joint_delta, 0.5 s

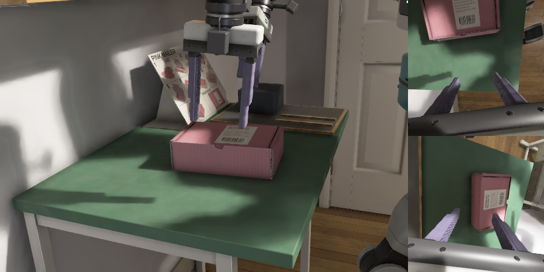R joints 114 57 -114 109 -67 57 -115, 477 -171 975, 17 44 -88, 31 82 47, 80. L joints 118 30 -120 88 -67 72 -53, 533 164 975, 10 -3 -99, -97 20 -10, 80. Torso joints 343. Camera 481 904 1200, 10 -94 -33, -99 -9 -5

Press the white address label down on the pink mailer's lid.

done
